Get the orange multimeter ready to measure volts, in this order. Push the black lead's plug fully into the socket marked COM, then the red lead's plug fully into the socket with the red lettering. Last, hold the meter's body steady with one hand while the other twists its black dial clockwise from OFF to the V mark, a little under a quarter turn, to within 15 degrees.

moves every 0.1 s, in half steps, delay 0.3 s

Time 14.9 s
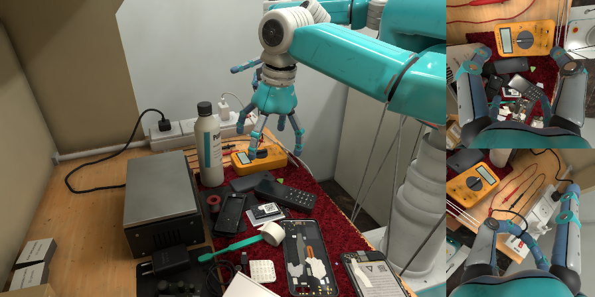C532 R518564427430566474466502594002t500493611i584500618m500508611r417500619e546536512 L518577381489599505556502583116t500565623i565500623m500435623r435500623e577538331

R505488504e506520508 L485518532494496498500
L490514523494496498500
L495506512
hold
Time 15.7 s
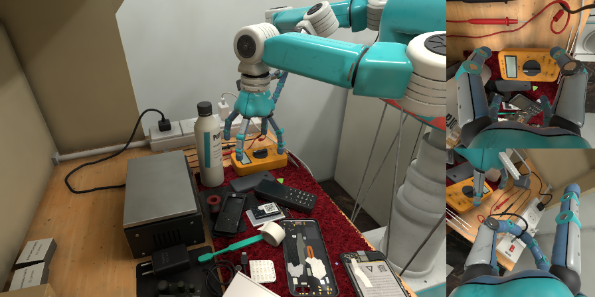C532 R520559428422553468462500592002t500493611i584500618m500508611r417500619e548541516 L512584391494600498551505586116t500565623i565500623m500435623r435500623e575537349

hold
hold
hold
hold
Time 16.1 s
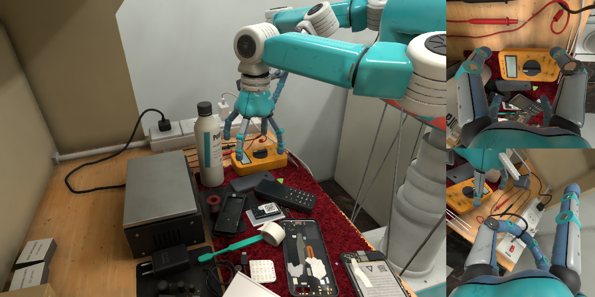C532 R520559428421553468462500592002t500493611i584500618m500508611r417500619e548541516 L512584391494600498551505586116t500565623i565500623m500435623r435500623e575536349

hold
hold
hold
hold
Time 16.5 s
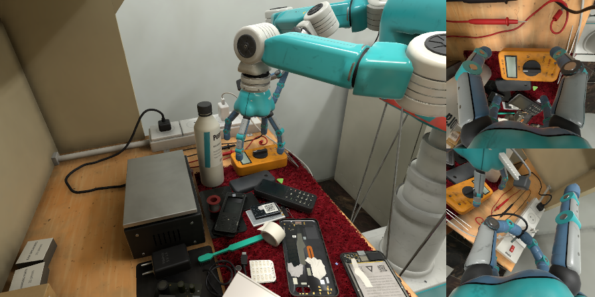C532 R520559428421553468462500592002t500493611i584500618m500508611r417500619e548541516 L512584391494600498551505586116t500565623i565500623m500435623r435500623e575536349

hold
hold
hold
hold
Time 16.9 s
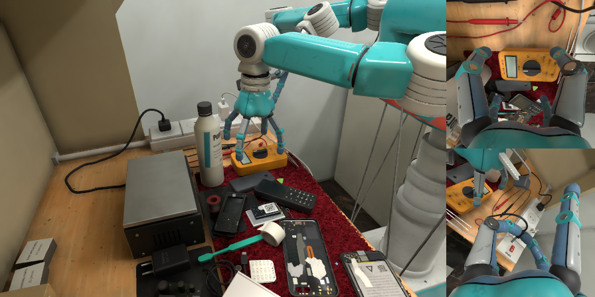C532 R520559428421553468462500592002t500493611i584500618m500508611r417500619e548541516 L512584391494600498551505586116t500565623i565500623m500435623r435500623e575536349

hold
hold
L503508503t500503501i503500500m500497500r497500500
L505520504t500503501
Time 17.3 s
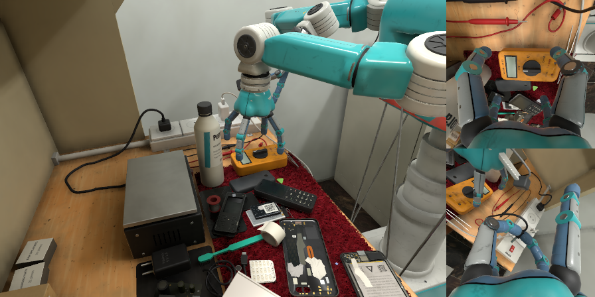C532 R520559428421553468462500592002t500493611i584500618m500508611r417500619e548541516 L512584391494600498551505586116t500565623i565500623m500435623r435500623e574536349

L506530502t500502500
L506532502
L503528503
L503522503
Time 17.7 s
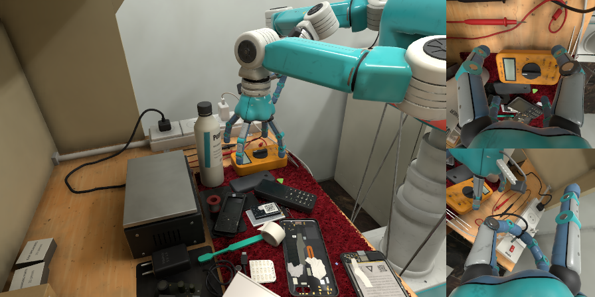C532 R520559428421553468462500592002t500493611i584500618m500508611r417500619e548541516 L513589391494600498551505586122t500568624i568500623m500432623r432500623e575539349

L503518500
L503516500
L500514500
L500508500
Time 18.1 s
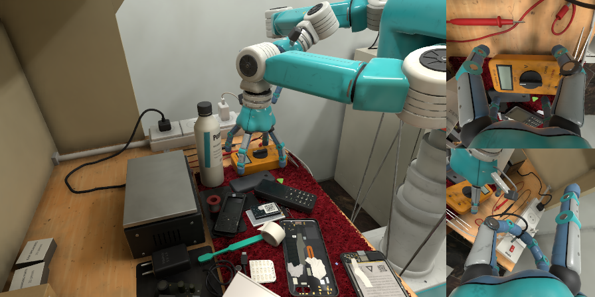C532 R520559428421553468462500592002t500493611i584500618m500508611r417500619e548541516 L513594391494600498551505586122t500568623i568500623m500432623r432500623e575542349

L503502500
hold
Lm500501500
L500498500
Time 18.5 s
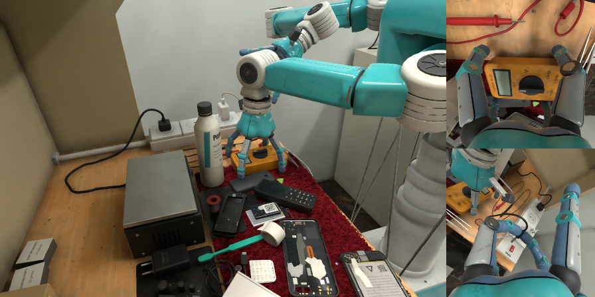C532 R520559428421553468462500592002t500493611i584500618m500508611r417500619e548541516 L513597391494600498551505586122t500568623i568500623m500432623r432500623e575543349

hold
Lm500501500
hold
Lm500502500
L503496500
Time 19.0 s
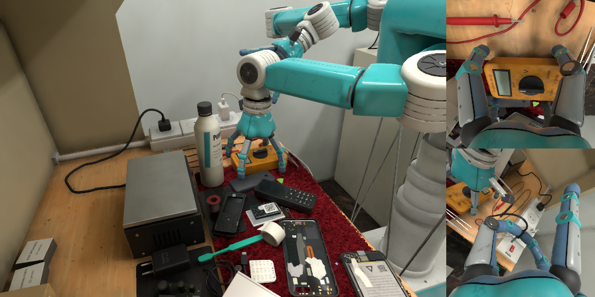C532 R520559428421553468462500592002t500493611i584500618m500508611r417500619e548541516 L513597391494600498551505586122t500568623i568500623m500432623r432500623e575543350

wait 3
Lt500495500i496500500m500506500r504500500
L504498501
L504500501t500496500i496500500m500506501r504500500
Lt500497500i496500500m500506501r504500500
Li496500500m500507501r504500500
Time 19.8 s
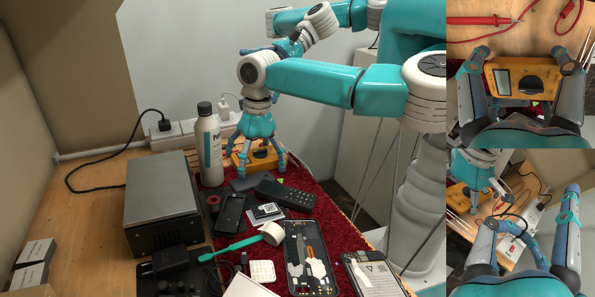C532 R520559428421553468462500592002t500493611i584500618m500508611r417500619e548541516 L514597391494600498551505586114t500564623i565500624m500436623r435500624e575543349

Lt500498500i496500500r504500500
Lt500497500i496500500r504500500
Li496500500m500507501r504500500
Lt500501500i501500500r504500500
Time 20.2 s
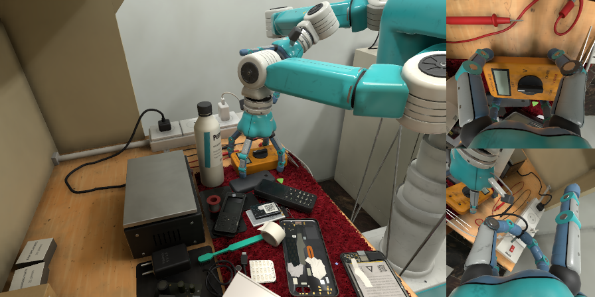C532 R520559428421553468462500592002t500493611i584500618m500508611r417500619e548541516 L514597391494600498551505586109t500561623i560500623m500439623r440500623e575543349

Lt500503500r504500500
Lm500507501r504500500
Lt500501500r504500500
Lr504500500
Lm500501501r504500500
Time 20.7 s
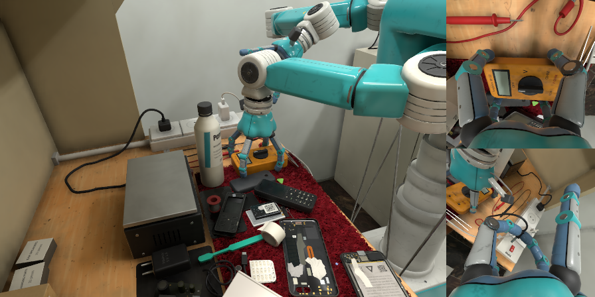C532 R520559428421553468462500592002t500493611i584500618m500508611r417500619e548541516 L514597391494600497551505586108t500562623i560500623m500440623r445500623e575543349

Lt500492501i492500501m500510501r508500500
Lt500482500i477500500m500525500r522500498
Lt500473499i464500497m500539496r534500494
Lt500474498i466500496m500538495r538500492
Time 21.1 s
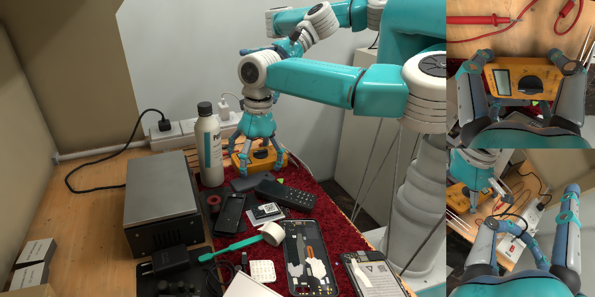C532 R520559428421553468462500592002t500493611i584500618m500508611r417500619e548541516 L514597391493600497551506586106t500561623i559500624m500441623r448500623e575543349

R503498500500500503500
R504498501499496510500e506524505 L504496501m499535494r536500492
R506500502497494519500e512544510 L504490501m499535494r535500492
R507500504493492526500e520554520 L502482501m499535494
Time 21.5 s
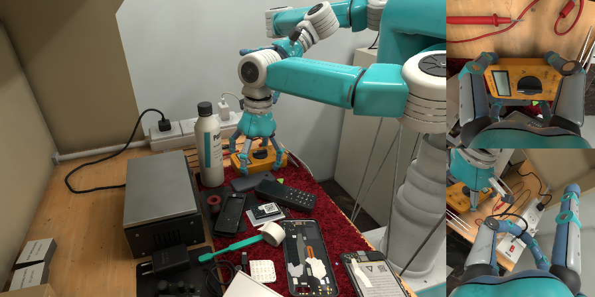C532 R520559428421552468462500592002t500493611i584500618m500508611r417500619e548542516 L514597391493600497551506586096t500556623i554500624m500447623r450500623e575543349

R509498502492490530500e526558522 L502474501503500500500m499535494
R510496501493488533500e530558523 L500470503503498500500m498535494
R508494494494488532500e529560515 L499468502504494498500m498535494
R505492485495490527500e524558500 L496462505507486498500m498535494
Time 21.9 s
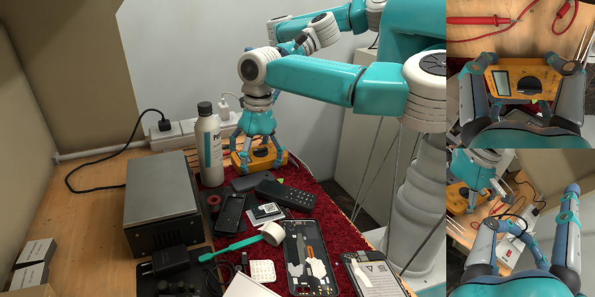C532 R521560429415536461457496590002t500493611i584500618m500508611r417500619e552552519 L514594391494600498551505586095t500556623i554500624m500447623r450500623e575542348

R502490476495492524500e518554489 L493456508511480496500m498535494
R499490473495494524500e517552483 L489452509514476496500m497535494
R501490472496494523500e518554482 L490452512515474497500m497535494
R502492470496492523500e521554481 L490452512515474497500m497535494
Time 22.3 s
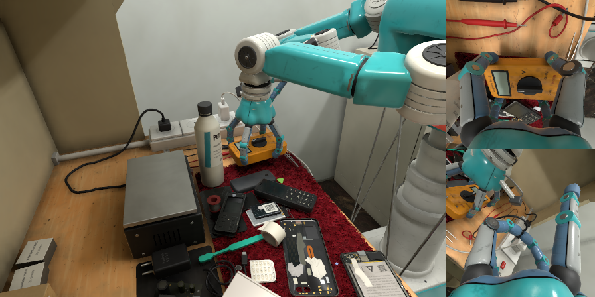C532 R521558425413517453452490587002t500493611i584500618m500508611r417500619e557564520 L513587392496600503542499591095t500556623i554500624m500447623r450500623e575538349

R505492467496492520500e522554477 L489454509515476497500m497535494
R506496466496494517500e522552469 L491462508513480498500m496535494
R510500461497496513500e519548463 L495472506507486498500m496535494
R513506461498498509500 L497484503504492498500m496535494
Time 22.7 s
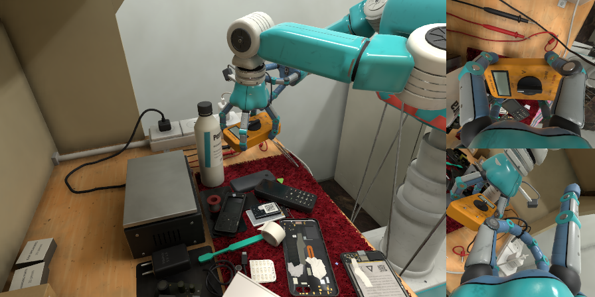C532 R521556419414501449449484585002t500493611i584500618m500508611r417500619e561576515 L510577395496599514524487596095t500556623i554500624m500447623r450500623e574533352

R514508459499498504500 Li468501496m496535494
R515510458499498504500 Li468501496m495534494
R514508459 Li468501496m495534494
R506508466e495508466 Li468501496m495534494
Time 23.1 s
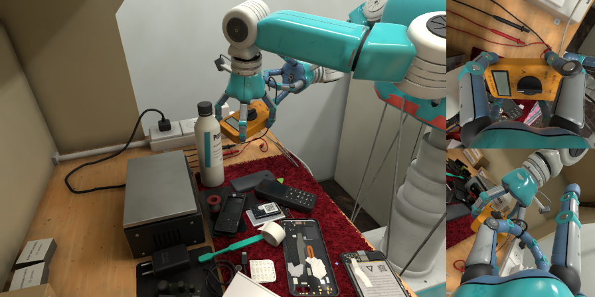C532 R523558410415494447449482584002t500493611i584500618m500508611r417500619e564584507 L509574396497598518517483597095t500556623i554500624m500447623r450500623e574531353

R501504472 L503496500t499475498i468501496m495534494
R499502480 Lt499475498i468501496m495534494r535501492
R498498487 Lt499475498i468501496m495534494r535501492
Lt499475498i469501496m494534494r535501492
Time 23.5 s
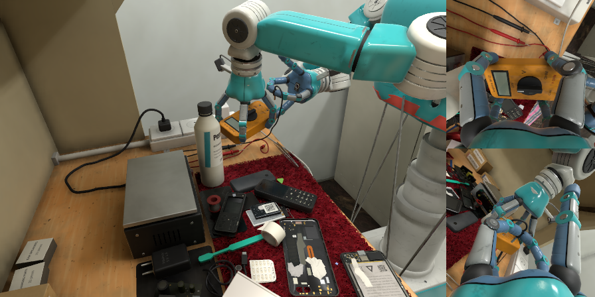C532 R524560402416493447449481584002t500493611i584500618m500508611r417500619e564587499 L509574396497598518517483597095t500556623i554500624m500447623r450500623e574531353

R500498500 Lt499475498i469501496m494534494r535501492
Lt499475498i469501496m494534494r535501492
Li469501496m494534494r535501492
Li469501496m494534494r535501492
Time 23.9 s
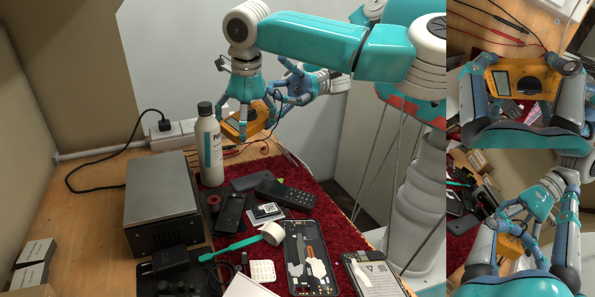C532 R524560400416493447448482584002t500493611i584500618m500508611r417500619e563587497 L509574396497598518517483597095t500556623i554500624m500447623r450500623e574531353

Li469501496m494534494r535501492
R501498498502500501500 Lt499475499i470501497m494534495r535501493
R498500499503504503500 Lt499475499i470501497m494534495r535501493
R497502497502508504500 Lt499475499i470501497m493534495r535501493
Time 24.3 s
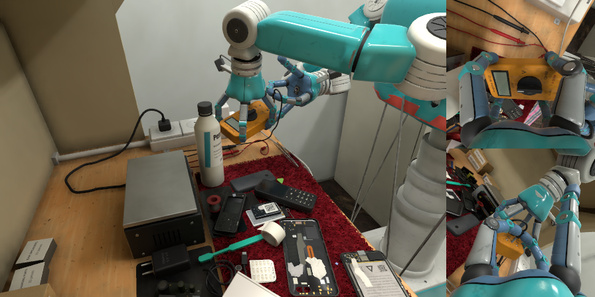C532 R524560401416493447448482584002t500493611i584500618m500508611r417500619e564587497 L509574396497598518517483597095t500556623i554500624m500447623r450500623e574531353

R494504498502512504500 Lt499475499i470501497m493534495r535501493
R493504496503512503500 Lt499475499i470501497m493534495r535501493
R494504495503510503500 Lt499475498i471501497m493534494r535501492
R494502495500510503500 Lt499475498i471501497m493534494r535501492
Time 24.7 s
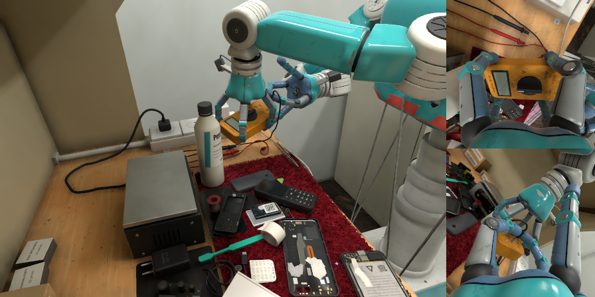C532 R523561400413492451454479586002t500493611i584500618m500508611r417500619e564588495 L509574396497598518517483597095t500556623i554500624m500447623r450500623e574531353

R495502496500508503500 Lt499475498i471501497m493534494r535501492
R495502496502506501500 Lt499475498i471501497m493534494r535501492
R497500497e497496495 Lt499475498i471501497m493534494r535501492
R498500499500502500500e495496496 Lt500471496i462500492m500539491r539500489
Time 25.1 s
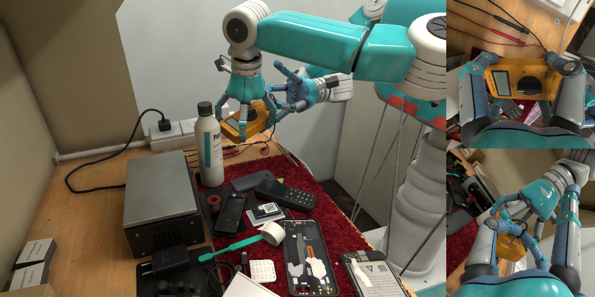C532 R521563399410491457460477589002t500493611i584500618m500508611r417500619e565590491 L509574396497598518517483597095t500556623i554500624m500447623r450500623e574531353

hold
R500498500
hold
hold
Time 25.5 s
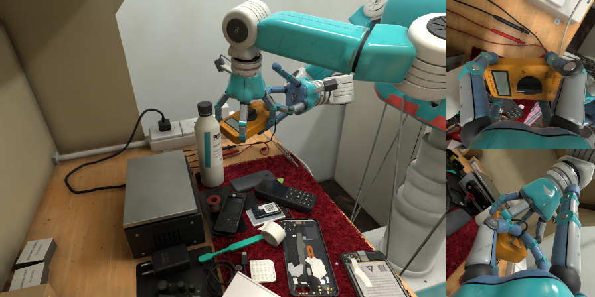C532 R520563399409491459462477590002t500493611i584500618m500508611r417500619e564589490 L509574396497598518517483597095t500556623i553500624m500447623r450500623e574532353

R500498500t500514487m500478479
R500500500t500516486m500476477
R502502501m500476476
R502504501
R502504501
R500504503
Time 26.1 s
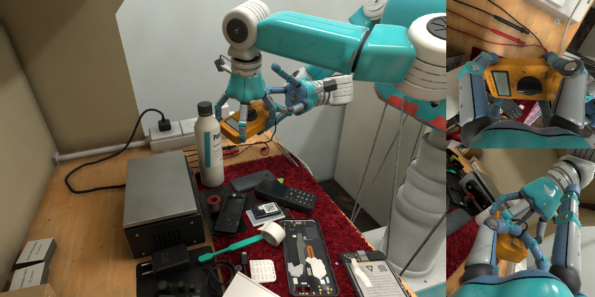C532 R520564399409491459462477590002t500493610i584500618m500508611r417500619e565589490 L509574396497598518517483597095t500556623i553500624m500447623r450500623e574531353

R500506503
R500506503
R502504501
hold
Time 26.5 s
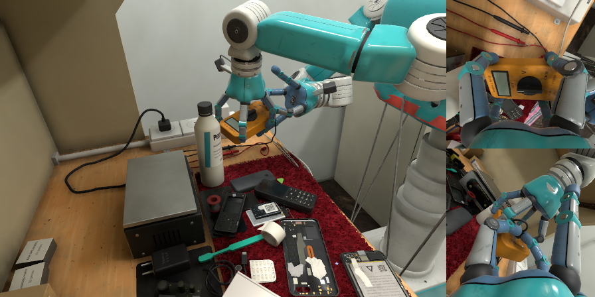C532 R520565399409491459462477589002t500493611i584500618m500508611r417500619e565590491 L509574396496598518517483597095t500556623i553500624m500447623r450500623e574532353

hold
R502504501
R503506503
R502506504
R502506504 Lt500470496m500540490r540500489
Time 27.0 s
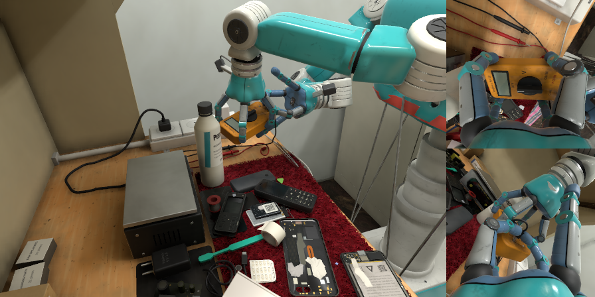C532 R520566399409491459462477590002t500493611i584500618m500508611r417500619e566590491 L509574396496598517517483597095t500556623i553500624m500447623r450500623e574532352

R502508504
R502508501
R502506501
hold
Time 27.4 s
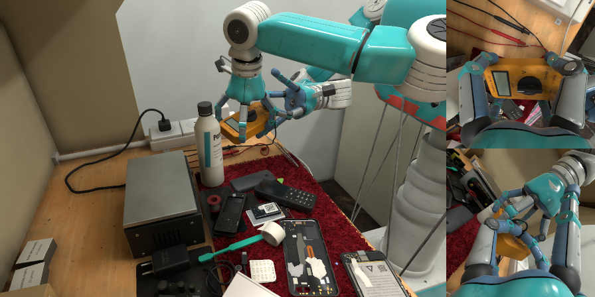C532 R520567400409491459462477590002t500493611i584500618m500508611r417500619e566591491 L509574396496598517517484597095t500556623i553500624m500447623r450500623e574532352

hold
R500506503
R500508503
R502510504
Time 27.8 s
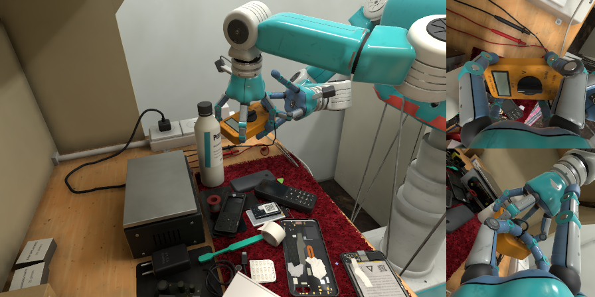C532 R520567400409491459462477590002t500493610i584500618m500508611r417500619e566591491 L509575396495598517517484597095t500556623i553500624m500447623r450500623e574532352

R502510504
R502510504
R502512504
R502514504
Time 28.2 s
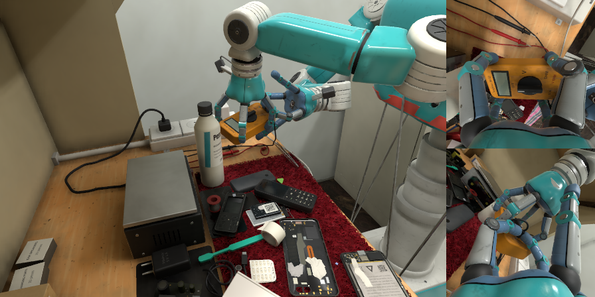C532 R520568400409490459462477590002t500493610i584500618m500508611r417500619e567591492 L509575396495598517517484597095t500556623i553500624m500448623r450500623e574532352

R500514503
hold
hold
hold
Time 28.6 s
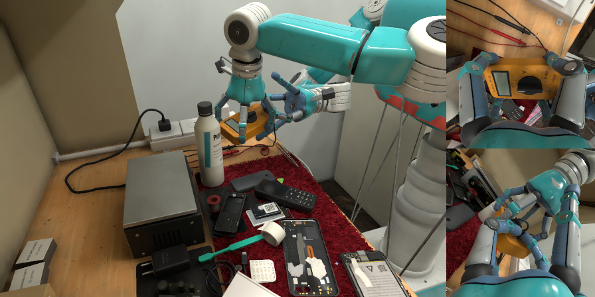C532 R520568400409490459462477590002t500493610i584500618m500508611r417500619e567592492 L509575396495598517517484597095t500556623i553500623m500448623r450500623e574532352

R502500501t500514487i502500498m500478479r498500499e496494499
R501490498t500507493i504500497m500487489r494500496e491492495
R503486497t500497499i509500494m500500498r491500493e494494495
R503486497t500494500m500505500
R503484497t500494501m500506501
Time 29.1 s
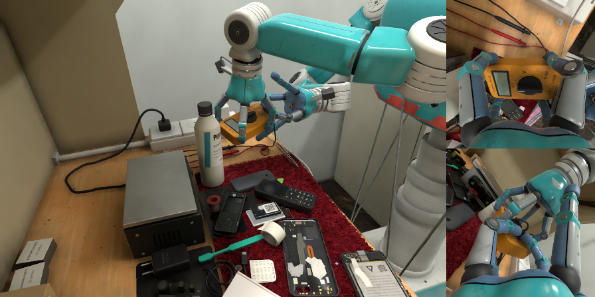C532 R520567400409491459462477590002t500493610i583500619m500508611r415500618e566591492 L509574396495598517517484597095t500556623i553500623m500448623r450500623e574532352

R503482497m500505501
R501482496499500502500t500497501m500502500
R501484496t500498501i503500497
R501490498i503500497m500499500
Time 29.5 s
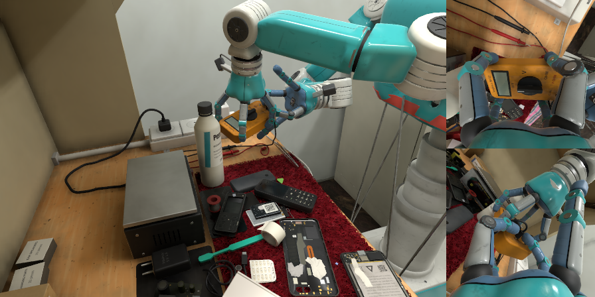C532 R520565399409491459462477589013t500487611i590500614m500513611r411500615e565590491 L509574396496598518517483597094t500556622i553500624m500448623r450500623e574531353

Ri504500497
Ri503500497
Rt500499501i504500497
R500496500t500503501i505500495m500496500r492500493
